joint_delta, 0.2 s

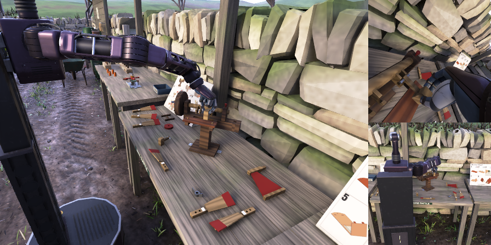R joints 89 44 -112 62 59 -66 86, 615 -397 261, -4 -5 -100, 58 -82 1, 17, tips 14 24 104, 21 53 105, 5 53 105, -8 36 47, -18 35 43. Torso joints 809. Base. Camera 41 -1032 617, 52 73 -44, 82 -57 3

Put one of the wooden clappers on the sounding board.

R493493501489500505500485t503521492i497490497m499490496r500499501l500499501 B500500500
